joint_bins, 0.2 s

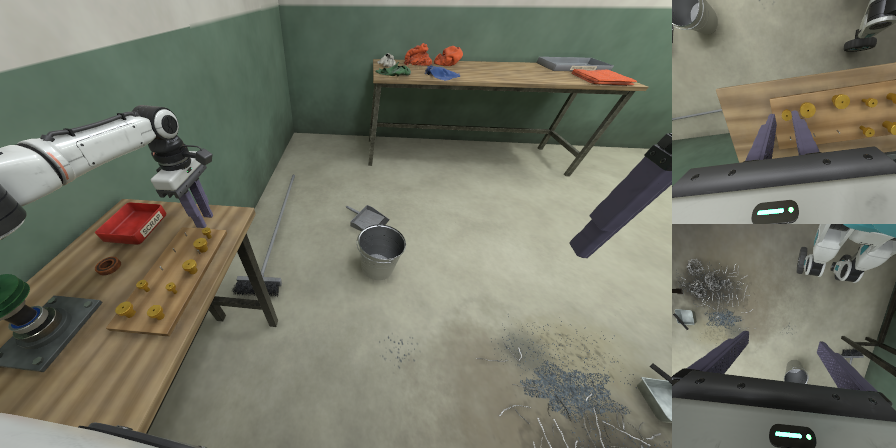R joints 133 59 -109 106 -64 102 -134, 400 -300 325, 0 0 -100, 0 100 0, 128. L joints 84 50 -89 52 89 -85 99, 562 471 87, 0 0 -100, -99 -11 1, 30. Torso joints 374. Base. Camera 150 17 547, 70 15 -70, 21 -98 0

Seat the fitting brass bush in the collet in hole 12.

128 128 128 128 128 128 128 255 124 129 128 127 128 132 126 59 128 128 128 128
